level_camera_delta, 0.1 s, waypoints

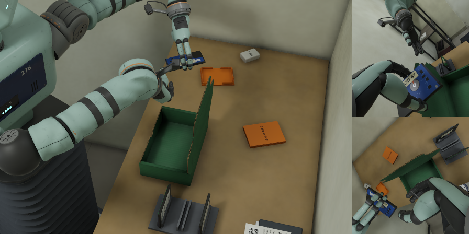R -20 883 909, 14 25 96, 22 94 -27, 30, tips 12 18 104, 17 61 105, 3 60 105. L 24 911 1008, 14 95 -28, -18 30 94, 64, tips 13 -2 106, 18 -79 106, 3 -79 106. Base. Camera 1211, 0 75 66, 100 0 0

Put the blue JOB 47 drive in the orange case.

R500500500500499499501t500500500i500500500m500500500 L515529532499498501485t501477499i499515500m500509499
